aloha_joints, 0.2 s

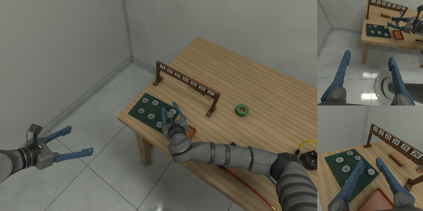R joints 53 24 -87 108 12 -90 -94, 611 2 92, 92 14 -37, 29 -87 40, 40. L joints 34 106 -64 131 127 -13 137, 415 349 155, 59 -52 -62, -63 -77 5, 124. Camera 132 42 829, 56 1 -83, 3 -100 0
[0.592, 1.845, -1.125, 2.293, 2.220, -0.225, 2.395, 1.00, 0.922, 0.417, -1.512, 1.884, 0.217, -1.563, -1.636, 0.32]

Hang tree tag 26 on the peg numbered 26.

[0.596, 1.845, -1.128, 2.292, 2.224, -0.226, 2.392, 1.00, 0.862, 0.280, -1.387, 1.774, 0.352, -1.530, -1.513, 0.32]
